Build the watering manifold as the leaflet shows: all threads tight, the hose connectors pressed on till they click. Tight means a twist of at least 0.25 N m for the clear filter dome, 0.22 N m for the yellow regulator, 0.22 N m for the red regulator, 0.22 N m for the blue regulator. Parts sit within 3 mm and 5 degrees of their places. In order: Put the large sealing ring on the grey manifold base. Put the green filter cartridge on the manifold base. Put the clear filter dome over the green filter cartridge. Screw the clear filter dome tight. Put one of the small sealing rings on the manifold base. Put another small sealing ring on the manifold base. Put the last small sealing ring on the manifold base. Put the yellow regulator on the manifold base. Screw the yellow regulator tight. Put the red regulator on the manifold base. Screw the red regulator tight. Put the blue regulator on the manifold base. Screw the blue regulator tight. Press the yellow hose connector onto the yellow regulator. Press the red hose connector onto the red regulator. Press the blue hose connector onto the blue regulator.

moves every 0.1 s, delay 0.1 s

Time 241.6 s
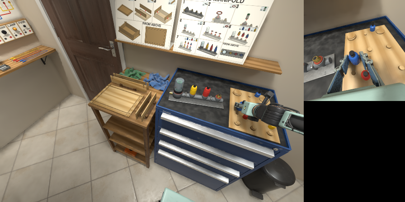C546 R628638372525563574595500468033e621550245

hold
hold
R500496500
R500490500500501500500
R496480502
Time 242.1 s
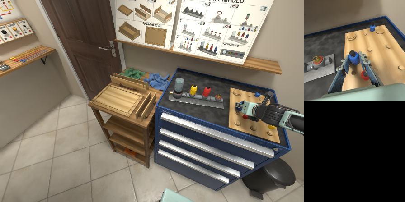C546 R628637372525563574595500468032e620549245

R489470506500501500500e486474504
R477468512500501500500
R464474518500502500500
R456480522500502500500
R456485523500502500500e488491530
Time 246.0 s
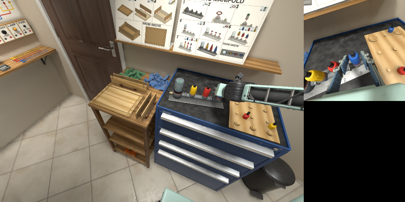C546 R599625387532566568590500457047e608537269

R501500501491513505500e486494520
R500501501490514505500
R500501501490514506500
R500500501490514507500
R500500501491514507500e494509519
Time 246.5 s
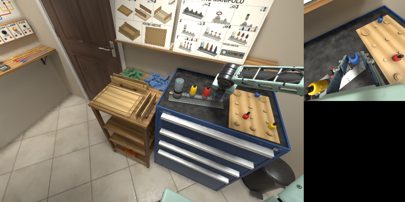C546 R599625388538581545576500435047e601536280

R500501501491514508500
R500501501490513510500
R501500501490511510500
R501499501491509511500
R500500500491508512500
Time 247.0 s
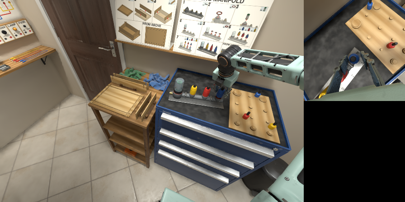C546 R599625388527594519559500419047e599543289

R501500500490507513500
R501499502490506514500
R501499502491505513500
R501499501493504512500
R500500500495502509500
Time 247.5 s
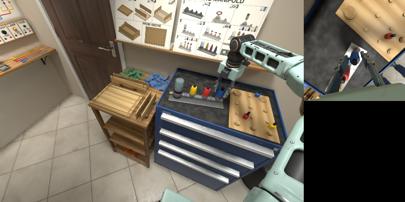C546 R599625388503600502550500414047e598553299

R500500500497501505500
R500500500498501502500
hold
hold
hold
hold
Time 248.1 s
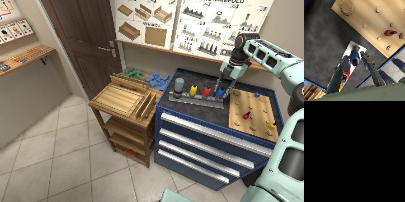C546 R599625388500600499550500413047e597556301

R500500499
R499500498501500499477
Re504500496
hold
hold
R500500500
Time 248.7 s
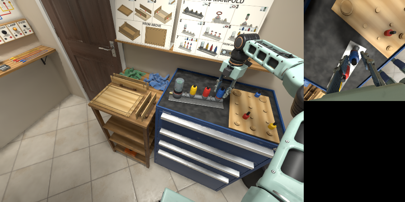C546 R599625388501600500550500413047e598556300

hold
hold
hold
hold
hold
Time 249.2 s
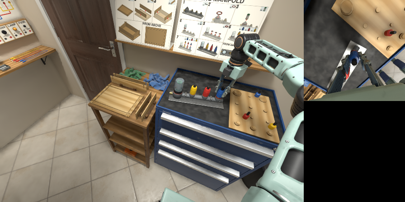C546 R599625388501600500550500413033e598556300

R501501500500503500500
R501501500500522500500
R500501499500543500500
R500501499500552500500e498495499
R500501499500553500500
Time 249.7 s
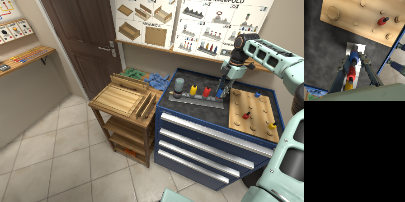C546 R599625388501600500499500400033e597554300

R501501499501553500500
R501501499501554500500
R501501499500554500500e497495499
R500501499500553500500
R500501499500553500500
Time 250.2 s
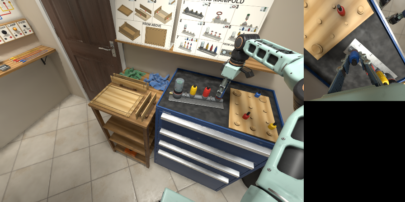C546 R599625388500600501414500448033e594550300

R500501499500553500500e495494500
R501501499500553500500
R501501499500554500500
R501501499500554500500
R500501499500554500500e495495501
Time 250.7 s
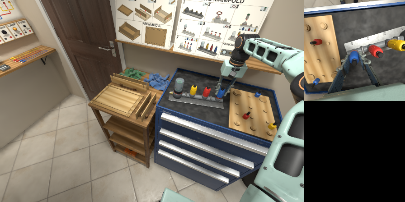C546 R599625388500600501416500554033e591546300

R500501499500554500500
R501501499500553500500
R501501499500553500500
R501501499500554500500e494494501
R501501498500554500500
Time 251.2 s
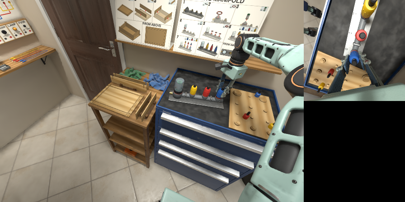C546 R599625388500600500491500600033e587543301

R501501498500554500500
R501501498500554500500e493495501
R501501498500553500500
R501501498500553500500
R501501498499553499500
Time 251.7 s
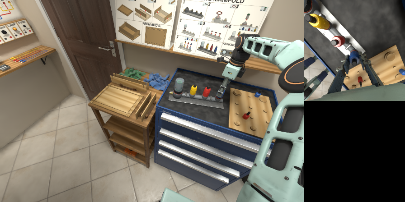C546 R599625388500600501580500560033e583540302

R501501498499552499500e492496503
R501501498499550499500
R501501498500532500500
hold
hold
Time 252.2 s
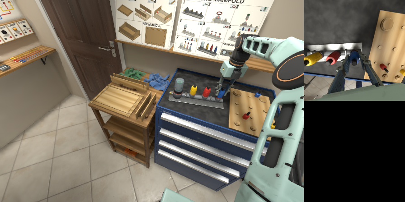C546 R599625388500600501600500496033e579538303

hold
R500500500500500500500
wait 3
R500500500500500500515
R500500500500500500509
hold
R500500500
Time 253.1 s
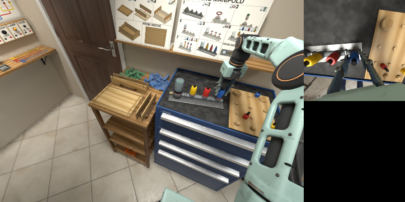C546 R599625388500600501600500496042e579538303

R500500500499491500500
R500500499499469499500
R501501499500452500500
R501500499500446500500
R501500500500445500500e511506497
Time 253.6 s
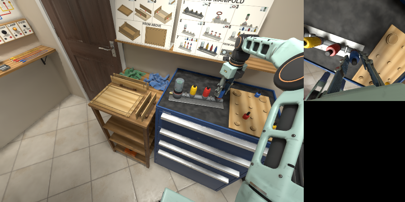C546 R599625388501600501578499563042e581539303

R499500500500444500500
R500500500500445500500
R500500500499445500500e510508498
R500501500499446500500
R500501500500445500500
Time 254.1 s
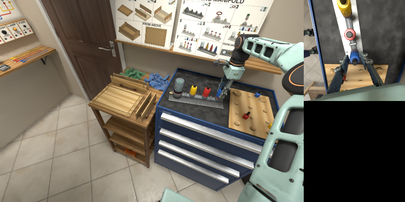C546 R599625388501600500494500600042e587543301

R500500500500445500500
R499500500500445500500
R500500501499445500500e508509499
R500499500499445500500
R500500500500445500500
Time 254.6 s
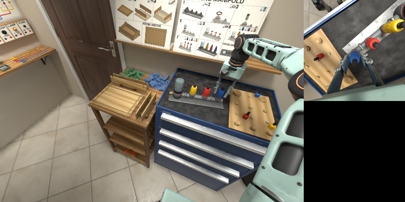C546 R599625388501600500407500535042e591546301

R500500500500445500500e508508498
R500500500499445500500
R500501500499445500500
R500500500500446500500
R500500500500446500500e507508499
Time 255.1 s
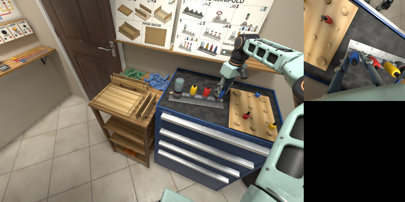C546 R599625388501600500416501446042e594550300

R500500500500444500500
R500500501500445500500
R500500500500445500500e505508501
R500500500500445499500
R500500500500446499500
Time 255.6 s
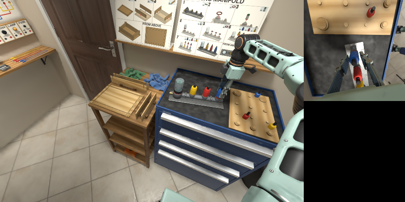C546 R599625388501600501515501401042e597554299

R499500500499445500500e503508501
R500500500499444500500
R501500501500445500500
R500500500500454500500e503506500
R500500500500475500500
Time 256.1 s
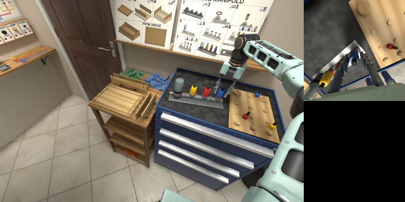C546 R599625388500600500587500450042e599557300

R500500500500493500500
hold
R500500500500501500483
hold
R500500500500500500500
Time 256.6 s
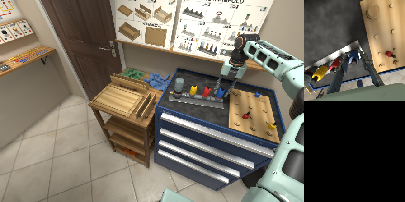C546 R599625388500600500589500455035e599558300

hold
hold
hold
R500500500500509500500
R500500500500530500490
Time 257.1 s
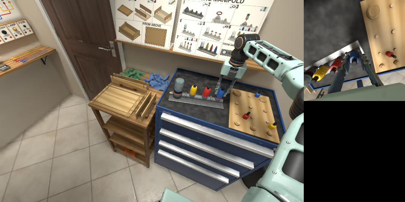C546 R599625388500600501587500451032e599557300

R500500500500548500500e498496500
R501500499500554500500
R501500499500554500500
R500500499500555500500e496494500
R500500499500556500500
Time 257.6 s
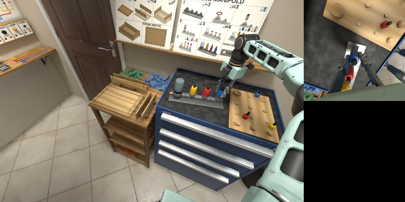C546 R599625388500600500507500400032e597554300

R500500499500555500500
R500500499500555500500e497493500
R501500499500555500500
R501500499500555500500
R500500499500556499500e495494500
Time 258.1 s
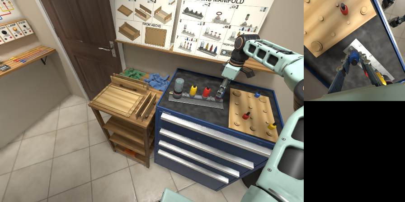C546 R599625388500600501418500443032e595550300

R500500499500556499500
R501500499500556500500
R501500499500554500500
R501500499500554500500e494493501
R501500499500556500500
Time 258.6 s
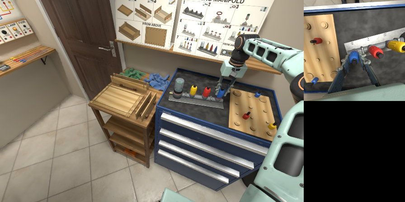C546 R599625388500600501410500543032e591547300

R501500499500555500500
R501500499500556500500e494494501
R501500498500555500500
R501500498500555500500
R501500498500555500500e493494501
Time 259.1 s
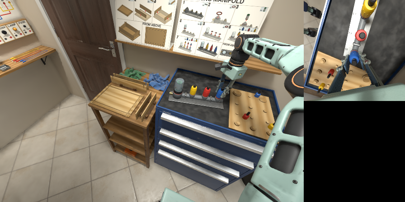C546 R599625388500600501502499600032e587543301

R501500498500556500500
R501500498500555500500
R501500498500555499500e492495502
R501500498500555499500
R501500498500556500500
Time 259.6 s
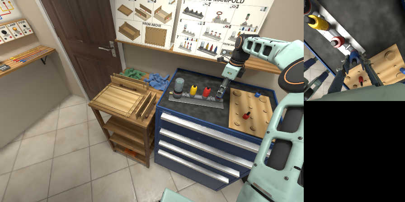C546 R599625388500600501582499557032e583540302

R501500498499556500500
R501500498499546499500
R501500498499525499500
hold
hold
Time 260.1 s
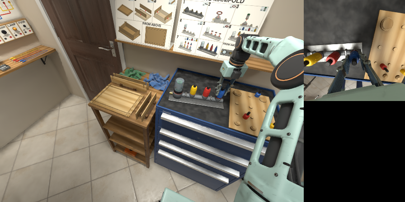C546 R599625388500600501600500496032e579538303

R500500500500500500500
hold
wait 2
R500500500500500500515
R500500500500500500509
hold
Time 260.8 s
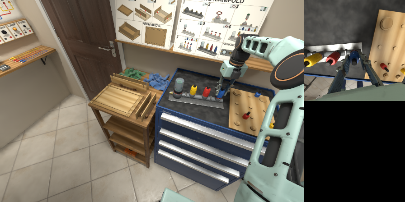C546 R599625388500600501600500496041e578538304

hold
R500500500500499500500
R500500499499485500500
R501500498499463500500
R501500499500449500500
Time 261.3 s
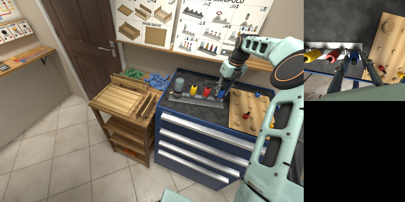C546 R599625388500600500598500522041e580539303

R500500500500445500500e511505496
R500500500500445500500
R500500500500445500500
R500500500500445500500
R499500500500445500500
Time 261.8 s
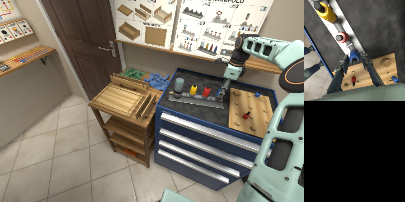C546 R599625388501600501529499596041e584541302

R500500500500446500500e511507498
R500500500500446500500
R501500500499446500500
R499500500499445500500
R499501501500445500500e509508499
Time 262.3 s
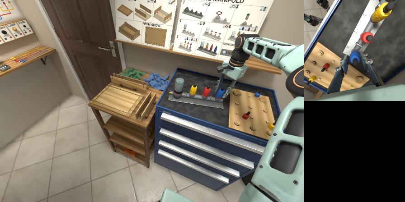C546 R599625388501600500432500573041e589544301

R501500500500445500500
R500500500500444500500
R500500501500445500500
R500500500499445500500e507509500
R500500500499444500500
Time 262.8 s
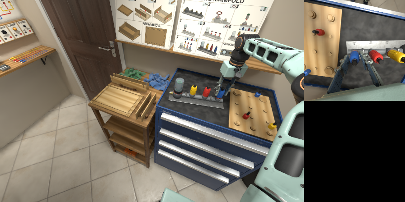C546 R599625388500600500403500478041e593548300

R500500500500446500500
R499500500500446500500e506508499
R500500500500445500500
R501500501500444500500
R500500500500445499500e505507500
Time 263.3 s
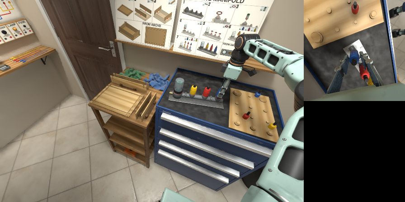C546 R599625388500600501470500405041e596552300

R499500500500445499500
R500500500500445500500
R500500500499445500500e503508502
R500500500499446500500
R500500501500446500500
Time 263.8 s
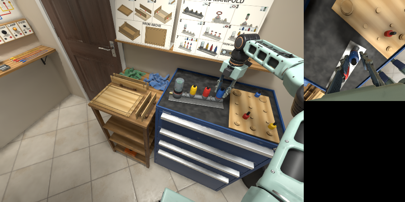C546 R599625388500600500567500426041e598556300

R500500500500459500500
R500500500500482500500
hold
R500500500500500500485
hold
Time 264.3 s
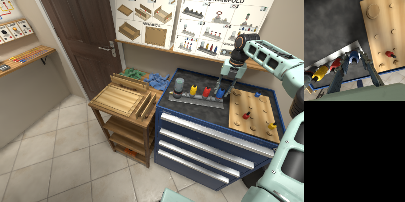C546 R599625388500600500590500456038e598557300

hold
hold
hold
R501500500500515500493e501501499
R501500500500537500504
